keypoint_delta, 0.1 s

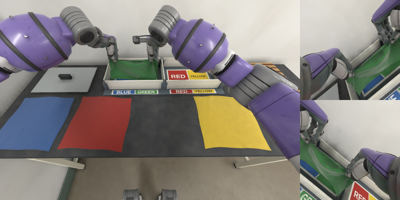R 5 323 472, -2 99 10, -16 -10 98, 0, tips 17 38 124, 21 52 126, 3 45 124, -13 47 121. L -163 323 469, 2 99 10, -13 11 -99, 0, tips 15 -38 124, 21 -51 125, 8 -51 126, -13 -47 122. Base. Head 0 54. Camera 468, 0 81 58, 100 0 0

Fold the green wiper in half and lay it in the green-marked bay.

R500515499500500500500500500t503535482i497474487m503492495 L500516498t505463480i498521489m497512493r500500500 B500500500
